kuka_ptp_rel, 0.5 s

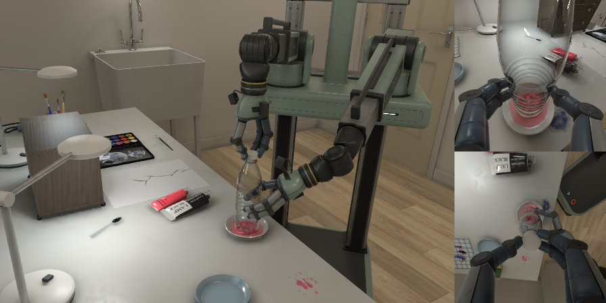R joints 1 97 108 0 -97 -146, 575 -176 224, 1 0 -100, -83 56 0, 21, tips 0 -19 145, 12 18 146, -12 19 146. L joints -17 67 102 69 -51 -6, 573 -171 80, 25 -83 -50, -96 -28 0, 55, tips 0 37 145, 12 -35 146, -12 -35 146. Torso joints 632. Camera 1498 0 623, -89 -23 -39, -26 97 2

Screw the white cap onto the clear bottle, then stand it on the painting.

R: PTP_REL {A1 0.01, A2 0.42, A3 0.3, A4 0.00, A5 -0.41, A6 -0.01}
R: GRIP(5.8)
L: GRIP(40.1)
